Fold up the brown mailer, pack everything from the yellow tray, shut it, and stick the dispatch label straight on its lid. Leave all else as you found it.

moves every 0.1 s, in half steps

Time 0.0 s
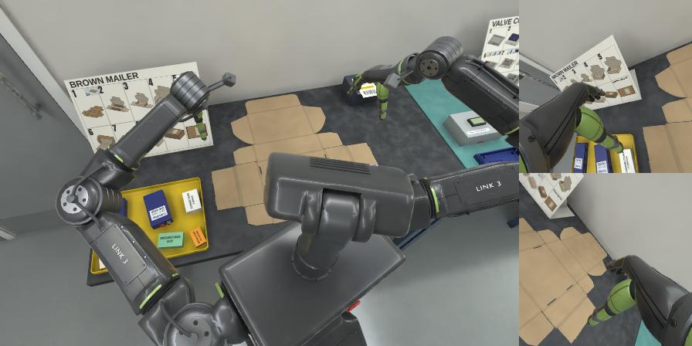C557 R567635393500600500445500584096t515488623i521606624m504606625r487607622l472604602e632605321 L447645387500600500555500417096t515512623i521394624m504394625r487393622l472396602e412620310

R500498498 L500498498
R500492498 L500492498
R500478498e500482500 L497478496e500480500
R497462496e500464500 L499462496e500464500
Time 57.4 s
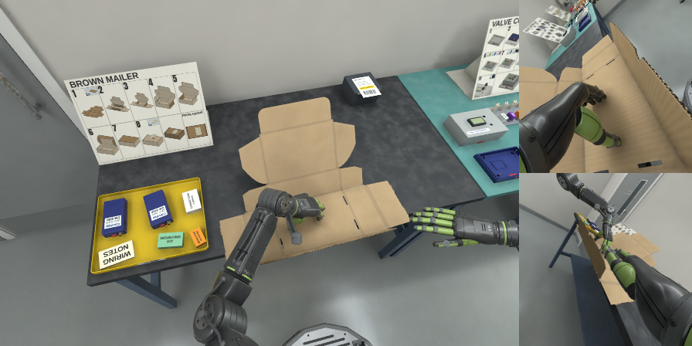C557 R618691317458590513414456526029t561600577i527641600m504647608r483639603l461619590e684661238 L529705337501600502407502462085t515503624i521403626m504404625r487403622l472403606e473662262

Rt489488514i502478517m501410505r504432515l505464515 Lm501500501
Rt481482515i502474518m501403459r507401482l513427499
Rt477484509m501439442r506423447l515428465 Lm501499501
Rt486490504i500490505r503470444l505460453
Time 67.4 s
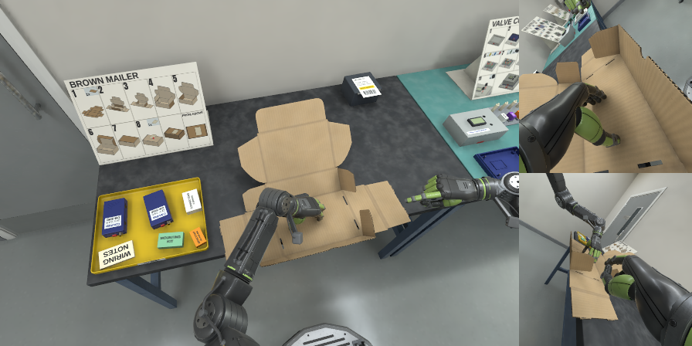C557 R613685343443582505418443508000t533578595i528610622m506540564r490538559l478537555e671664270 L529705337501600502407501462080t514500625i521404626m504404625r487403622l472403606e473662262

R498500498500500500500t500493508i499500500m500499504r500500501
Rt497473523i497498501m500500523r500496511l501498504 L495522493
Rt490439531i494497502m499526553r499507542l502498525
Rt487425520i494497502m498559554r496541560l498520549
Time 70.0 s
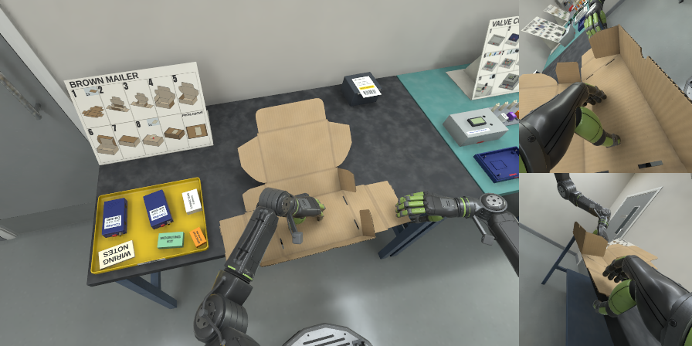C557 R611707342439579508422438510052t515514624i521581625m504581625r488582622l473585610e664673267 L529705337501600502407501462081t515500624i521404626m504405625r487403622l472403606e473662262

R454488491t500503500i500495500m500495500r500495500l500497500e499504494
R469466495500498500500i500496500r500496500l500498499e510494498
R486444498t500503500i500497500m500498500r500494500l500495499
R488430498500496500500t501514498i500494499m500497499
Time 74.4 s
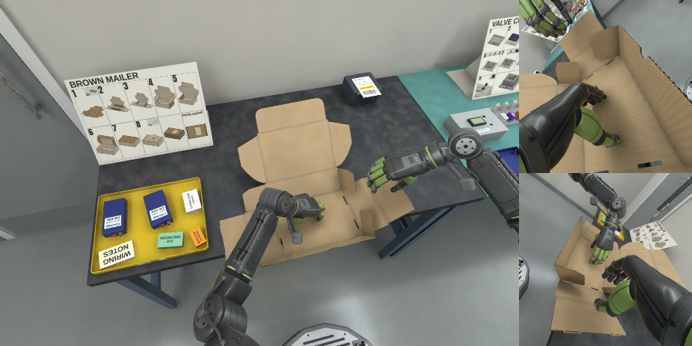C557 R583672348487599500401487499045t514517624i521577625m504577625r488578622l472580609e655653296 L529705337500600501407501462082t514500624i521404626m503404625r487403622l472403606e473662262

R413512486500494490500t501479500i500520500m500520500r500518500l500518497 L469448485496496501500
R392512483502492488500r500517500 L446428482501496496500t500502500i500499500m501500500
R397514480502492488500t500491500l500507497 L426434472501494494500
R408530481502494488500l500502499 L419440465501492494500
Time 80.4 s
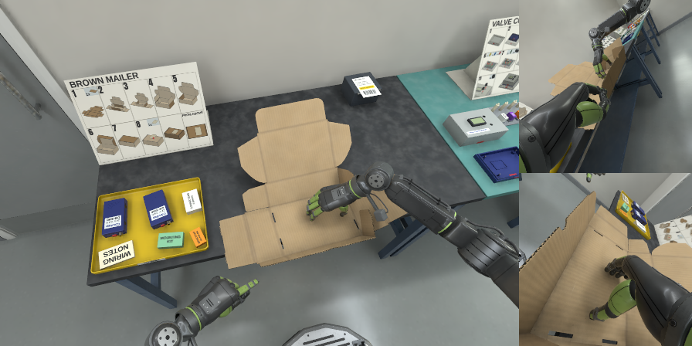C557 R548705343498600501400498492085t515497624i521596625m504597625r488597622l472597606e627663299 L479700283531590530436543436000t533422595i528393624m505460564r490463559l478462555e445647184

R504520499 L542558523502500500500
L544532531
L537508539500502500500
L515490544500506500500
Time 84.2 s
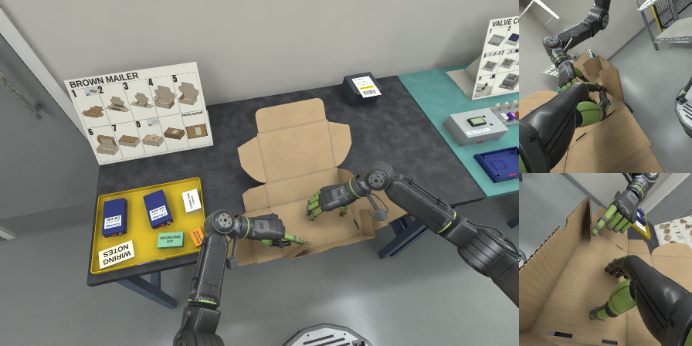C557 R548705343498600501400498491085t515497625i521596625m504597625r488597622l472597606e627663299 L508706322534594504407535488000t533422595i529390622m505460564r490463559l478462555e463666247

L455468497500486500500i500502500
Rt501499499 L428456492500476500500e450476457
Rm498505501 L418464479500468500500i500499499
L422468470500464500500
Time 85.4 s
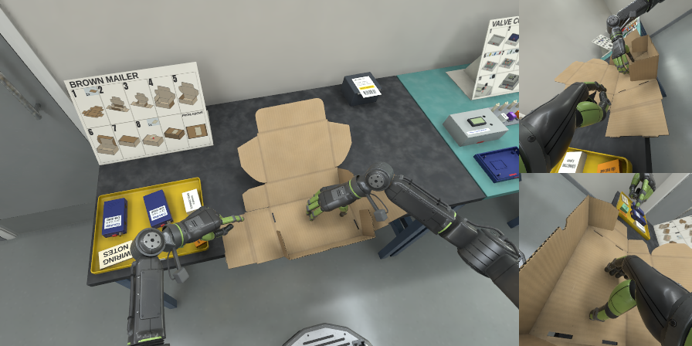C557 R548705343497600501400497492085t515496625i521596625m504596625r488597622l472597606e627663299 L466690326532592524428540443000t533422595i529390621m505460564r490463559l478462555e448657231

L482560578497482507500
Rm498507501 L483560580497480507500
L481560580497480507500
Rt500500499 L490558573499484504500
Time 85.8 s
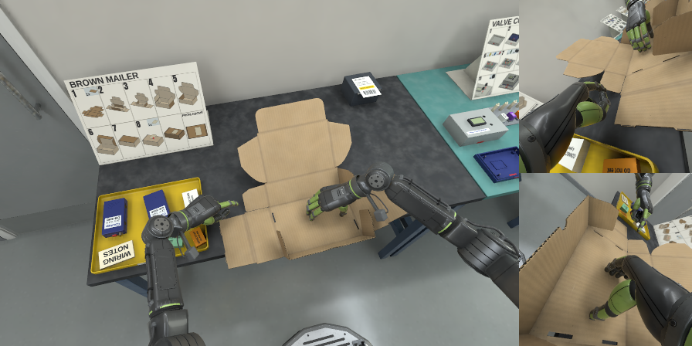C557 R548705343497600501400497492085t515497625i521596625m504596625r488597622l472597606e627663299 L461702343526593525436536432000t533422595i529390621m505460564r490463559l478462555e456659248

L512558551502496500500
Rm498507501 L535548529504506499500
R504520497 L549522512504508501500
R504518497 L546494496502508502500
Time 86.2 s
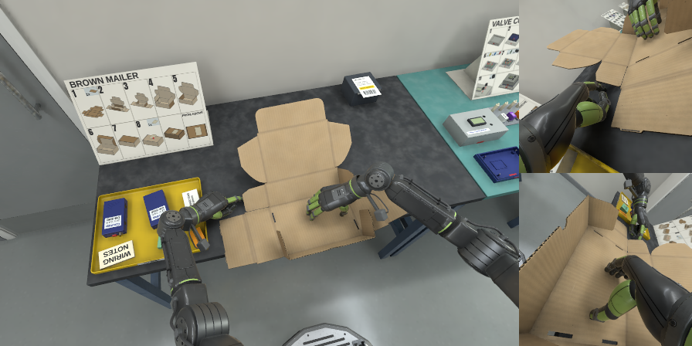C557 R548705343497600501400497491085t515497624i521596625m504597625r488597622l472597606e627663299 L467712351527593527436538433000t533422595i529390621m505460564r490463559l478462555e465658258

L531470479500514500500e479506471
Rt500500501 L523458468500518500500
L529456467500518500500
L538460471
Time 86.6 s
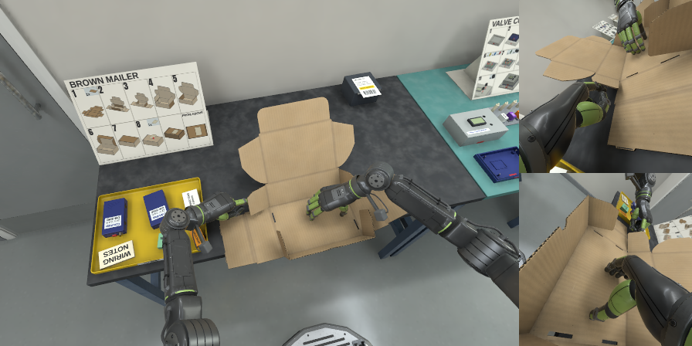C557 R548705343497600501400497492085t515496625i521596625m504597625r488597622l472597606e627663299 L473704345529593524428538441000t533422595i529391621m505460564r490463559l478462555e460660251

L546464474498498502500i500499500
Rm498507501 L553470477496486503500
Rt500500499 L560474480496476503500
L563480488496468503500
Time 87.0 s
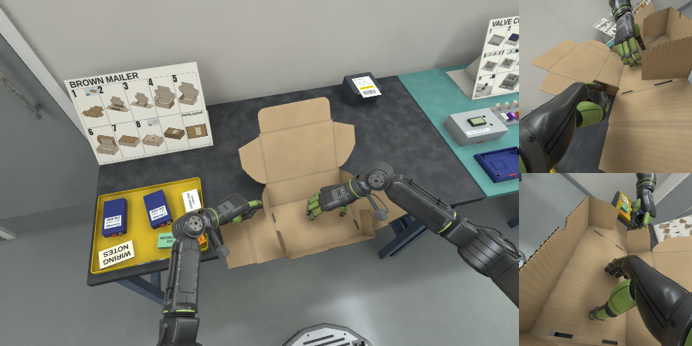C557 R548705343497600501400498492085t515497625i521596625m504597625r488597622l472597606e627663299 L484698340525594524433534434000t533422595i528391622m505460564r490463559l478462555e455662240

L566488495498462502500
L565496503500456500500i501497499
L564504510502454498500
L563512516502454498500i501497499
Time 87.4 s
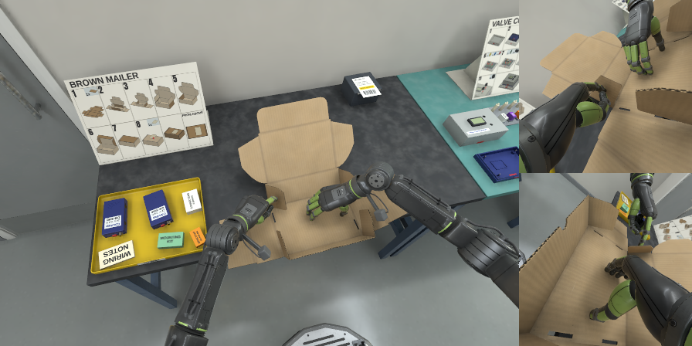C557 R548705343497600501400497492085t515497624i521596625m504597625r488597622l472597606e627663299 L497698341516594529456533417000t533422595i528390622m505460564r490463559l478462555e455665235

R504520497 L558522521502454500500
L546522523500458500500
L525514514500474500500
hold
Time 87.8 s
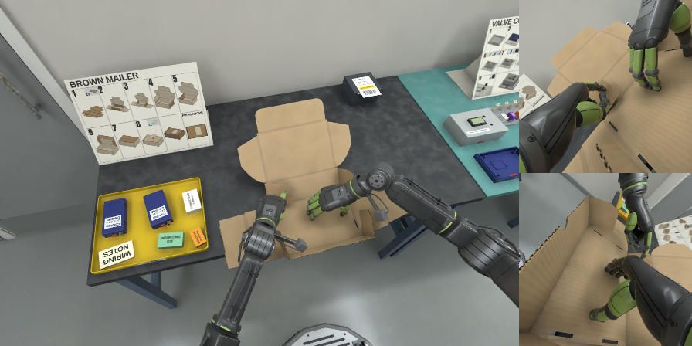C557 R548705343497600501400497492085t515497624i521596625m504598625r488597622l472597606e627663299 L507701345509594533480534408000t533422595i529389621m505460564r490463559l478462555e468676237

Rt500500501
hold
hold
hold
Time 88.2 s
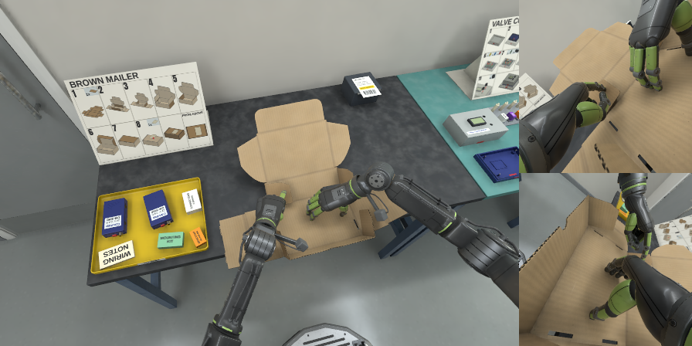C557 R548705343497600501400497492085t515497625i521596625m504597625r488597622l472597606e627663299 L506701345508594534480534408000t533422595i529388621m505460564r490463559l478462555e468676237

hold
L478492491498522500500i500501500
L455482483498542500500
Rt500499499 L436476482500548500500i500502500e424430494
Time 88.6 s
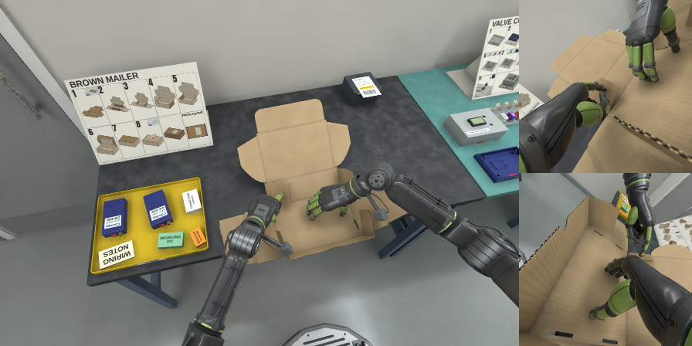C557 R548705343498600501400498492085t515497625i521596625m504597625r488597622l472597606e627663299 L501699343513594531463533413000t533422595i529389621m505460564r490463559l478462555e460669237

L436480482500548498500e453450496
Rm498506500 L431482487500548498500i499501500e473464507
L424482494500548498500
L424472494502542498500
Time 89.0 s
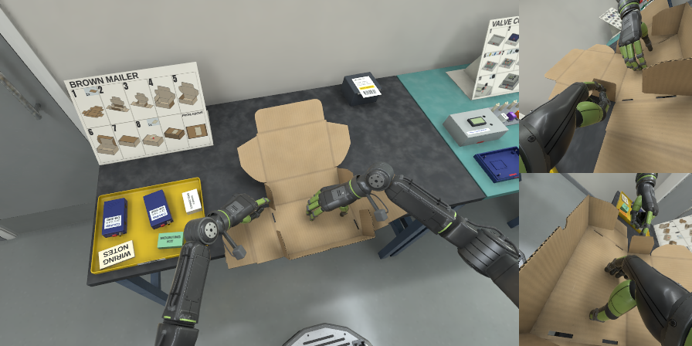C557 R548705343498600501400498492086t515496624i521596625m504597625r488597622l472597606e627663299 L486696340523594525436534431000t533422595i528391621m505460564r490463559l478462555e453661238

L432458491503534495500
L447462464507524491500
Rt500501501m498506502 L466474429510516486500
L474486405512510484500
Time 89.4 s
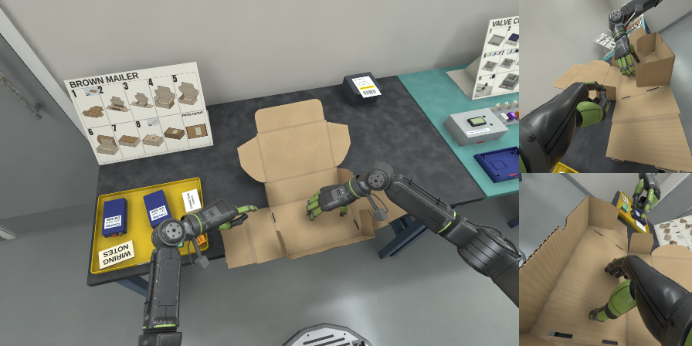C557 R548705343498600501400498492086t515496624i521596625m504597625r488597622l472597606e627663299 L476689330534590526429543444000t533422595i528391621m505460564r490463559l478462555e450658235

L477486398514506484500
L479488400511506482500e478492402
L480488402511508482500
L484490428508506487500
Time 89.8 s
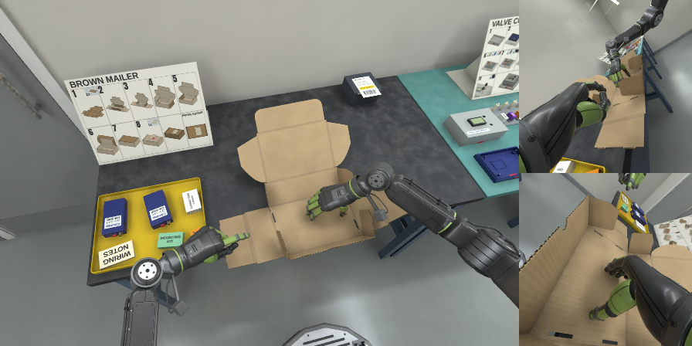C557 R548705343497600501400498492085t515497625i521596625m504597625r488597622l472597606e627663299 L471686309546583533433556452000t533422595i528391621m505460564r490463559l478462555e445657214

L494496466
L501500494
Rt500501500
hold
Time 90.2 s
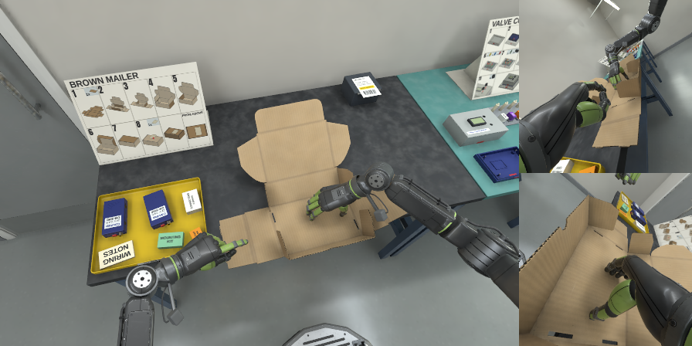C557 R548705343497600501400497492085t515497625i521596625m504597625r488597622l472597606e627663299 L471686307547582533433558453000t533422595i528391621m505460564r490463559l478462555e445656210

hold
L502500500
hold
Rt499501499
L502500502
hold
Rt501500500m499507501
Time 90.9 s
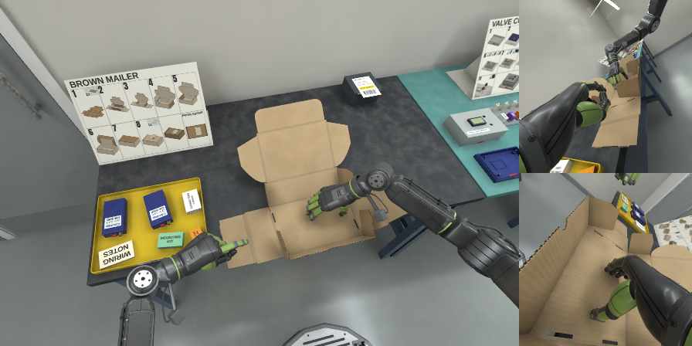C557 R548705343497600501400497492084t514498624i521596625m504597625r488597622l472597606e627663299 L471686307547582532433557453000t533422595i528391621m505460564r490463559l478462555e445657210

Lt500501500
Lt499508509i500500501m500501505
Rt500499500 Lt496531525i498502502m500499526r500499501
Lt490567531i496504503m500470554r500499503l500500502
Lt487571520m501446552r500498506l501499503
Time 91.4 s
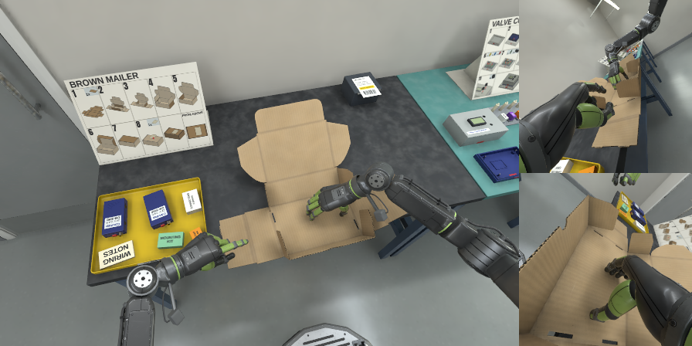C557 R548705343497600501400497492085t515497624i521596625m504597625r488597622l472597606e627663299 L471686307547582532433557453014t529454621i526392623m505458596r490462560l478462555e445657210

Lt486558502i497502501m501438529
Lt491531495m501461507l501500502
Lm500482500l500500502
Lr500499501
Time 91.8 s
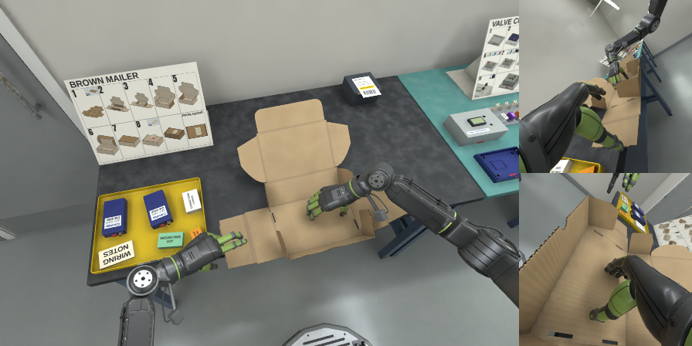C557 R548705343497600501400497492085t515497624i521596625m504597625r488597622l472597606e627663299 L471686307547582532433557453096t516511623i523394624m506396626r490461565l479462559e445657210

Lm500498500l500499501
hold
L500500500t500498501i500503501m500502500
L489526492504498497500t500488502i500517502m500512500
L475564482507494493500t500488501
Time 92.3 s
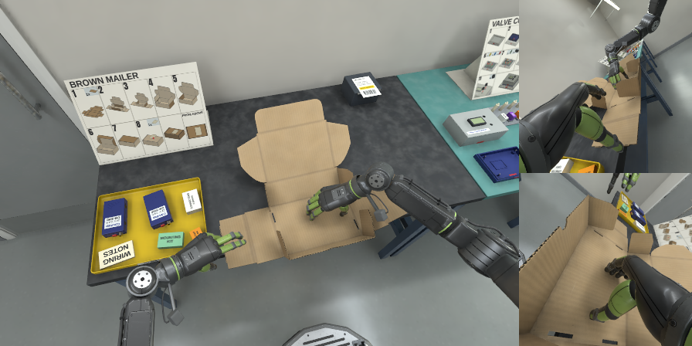C557 R548705343497600501400497492085t515497624i521596625m504597625r488597622l472597606e627663299 L470688306548581534434558453095t515509624i523400625m506398626r490460566l478461560e445657210

L479590485505494493500t500487501i500512500m500511500
L497596496i500509500m500512500
L522570509i500510500m500512500e523530518
L539532516t500498498i500510500m500512500e512516510
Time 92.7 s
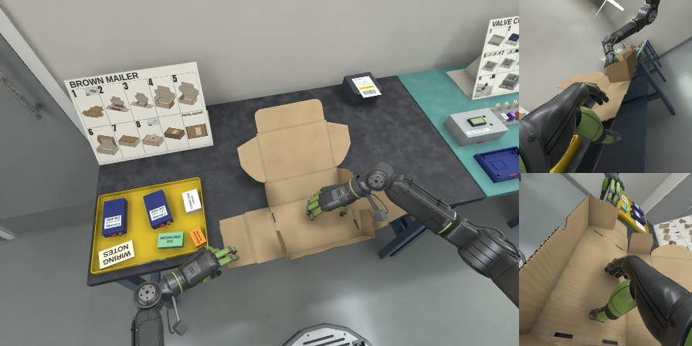C557 R548705343497600501400497492085t515497624i521596625m504597625r488597622l472597606e627663299 L469706305550579537437562453065t515496625i523417626m506415626r490460566l478461560e452666211

L545504517t500493499i500504500m500505500
L547492517t500490500i500503500m500505500
L533472513500502500500t500499500m500501500
Rt500500501 L517450505t500489499i500508499m500509498r500500499l501500499
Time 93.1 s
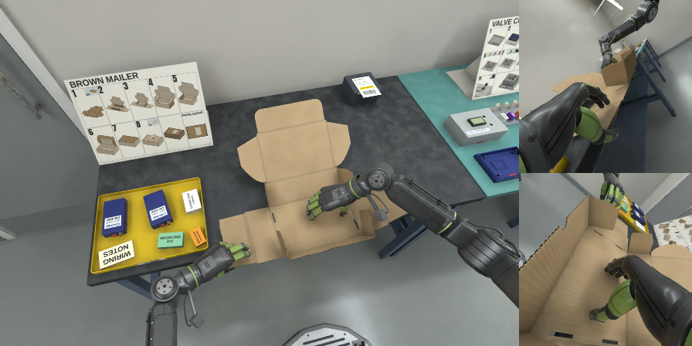C557 R548705343497600501400497492085t515497624i521596625m504597625r488597622l472597606e627663299 L478705309549579536436561453052t515489625i523423626m506422626r490460566l478461560e453667212

L511434502502504500500t502473496i499516497m500515496r500500497l501500497
L512430502502508500500t503462491i498520495m500518494
L519430505500508500500t499504501i501492501m500493502r500500501l500500501e479472508
L524434508500508500500t498519503e481474509
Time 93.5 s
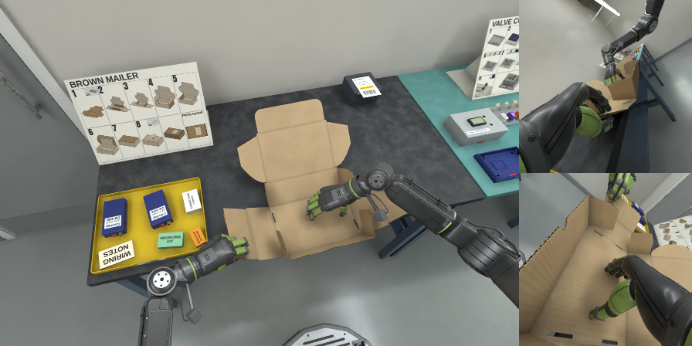C557 R548705343498600501400498492085t515497625i521596625m504597625r488597622l472597606e627663299 L481691309551579534434561456013t517464621i522438623m506436622r490460564l479461557e449662211

L530436511500508500500t497526503e486480516
Rt500500499 L535440517500508500500t499514500r500500501l500500501e492488524
L540446522500508500500i500499500e495492533
L543450527500510498500t500501500
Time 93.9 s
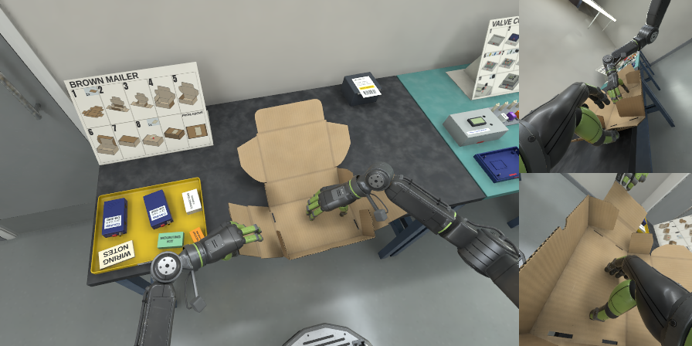C557 R548705343497600501400498492085t515497624i521596625m504597625r488597622l472597606e627663299 L488678312553579531432561460055t514493624i524423626m506423626r490460566l479461560e446659216

Rm498506502 L544456533500510498500t500497501
L545460539500508500500t500494501
L549468541500506500500t500492500
Rm498507501 L553476540500506500500t500492500
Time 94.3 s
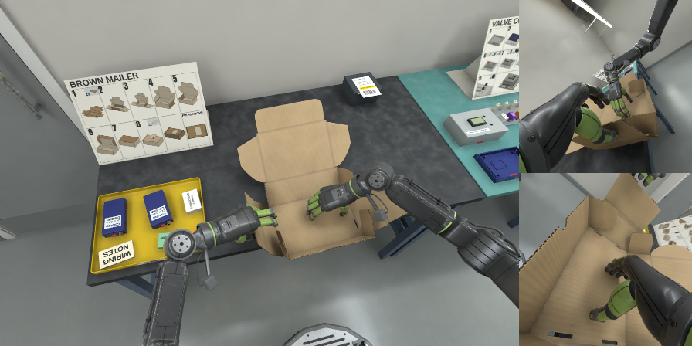C557 R548705343497600501400497492085t515497624i521596625m504597626r488597622l472597606e627663299 L498670320555579527429561465052t515490625i524423626m506423626r490460566l479461560e448659228

L557486537500506500500t500492499
L560490535502506500500t500493499
L562498530502506500500
L563504526500506500500t500496500e525506540
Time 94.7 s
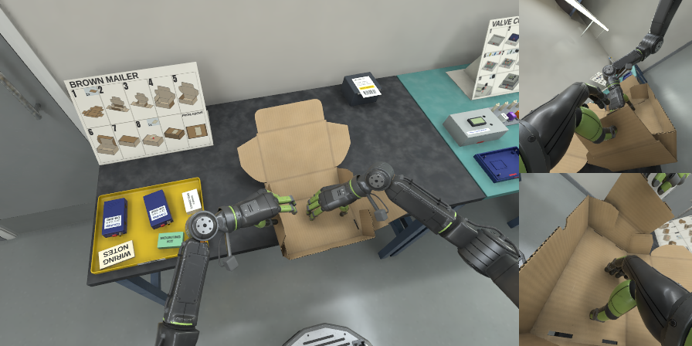C557 R548705343497600501400497492085t515497624i521596625m504597626r488597622l472597606e627663299 L510668327556579525428561468045t515483624i524423626m506423626r490460566l479461560e454662238

R504520497 L546504519500504500500e517502530
Lt499498500
L478500491t499499500
Rm498506500 L442496479500496500500
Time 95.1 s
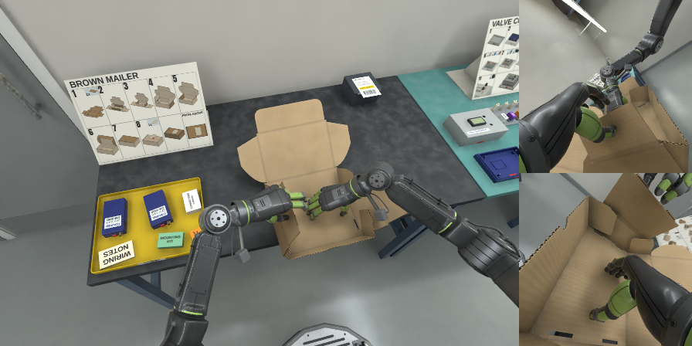C557 R548705343497600501400497492085t515497624i521596625m504598626r488597622l472597606e627663299 L515668329557579524427561469043t515481624i524423626m506423626r490460566l479461560e455662241

L422498472500492500500
L420502473498490502500t500501500
Rt500500501 L423514474497490507500
L425524476496488511500t501501500
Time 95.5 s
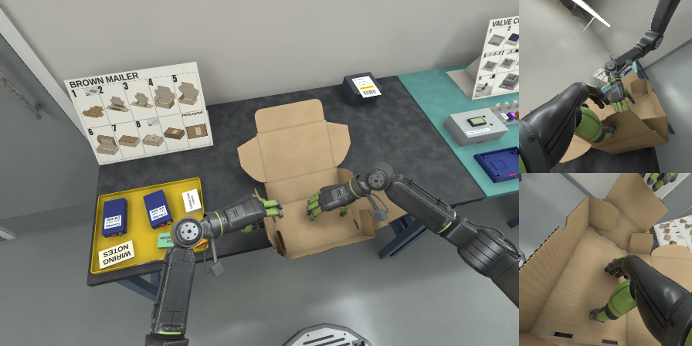C557 R548705343497600501400498492086t515496624i521596625m504597625r488597622l472597606e627663299 L498670323553580527428559464044t514482624i524423626m506423626r490460566l479461560e449659232

Rm498505501 L425522474492486515500t501501500e468470455
L420512471489484520500e464458455
L434500479484490525500t500501500e470454479
Rm498505502 L454488493483500529500
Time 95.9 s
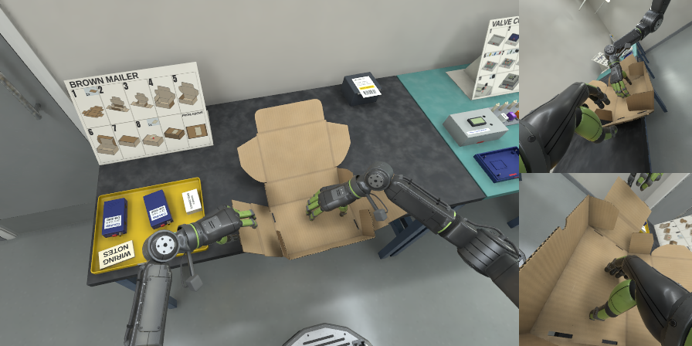C557 R548705343498600501400498492085t515497625i521596625m504597625r488597622l472597606e627663299 L481673318539589525425546453045t515483624i524423626m506423626r490460566l479461560e443652224

L493478521481512534500
Rt501501500 L532472549482526535500
L554476572483530533500
Rm498506501 L558486584488524526500
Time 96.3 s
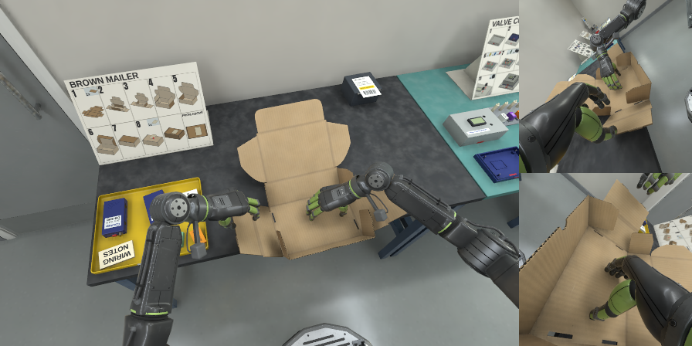C557 R548705343497600501400497492085t515497625i521596625m504597625r488597622l472597606e627663299 L484669326518598508410520461045t515483624i524423626m506423626r490460566l479461560e447646244

Rm498506501 L555496586491520522500
L553500589495518517500
Rt500500499 L551502589494516515500
L549504585494516515500
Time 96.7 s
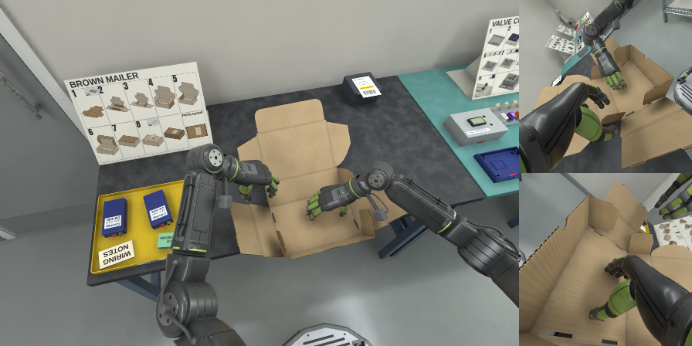C557 R548705343497600501400498491085t515497624i521596625m504597625r488597622l472597606e627663299 L495669345506600500404506473045t515483624i524423626m506423626r490460566l479461560e463639269

L537502563498512512500
L519500531
hold
Rt499499500
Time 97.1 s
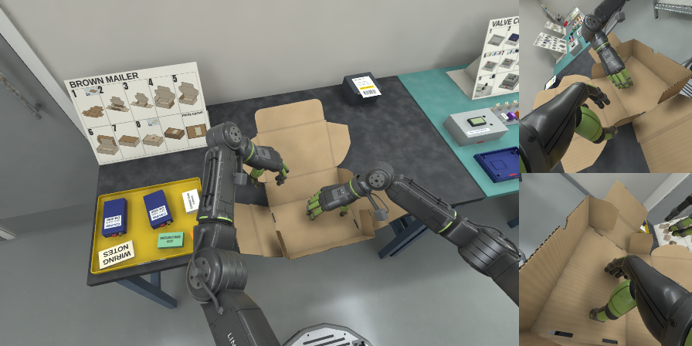C557 R548705343497600501400497491085t515497624i521596625m504598625r488597622l472597606e627663299 L500669353500600499402500478045t515483624i524423626m506423626r490460566l479461560e474632279

Rt499499500
Rm498504501
R504520497 L500504498t500495500i500505500m500505500
L497532496498500498500
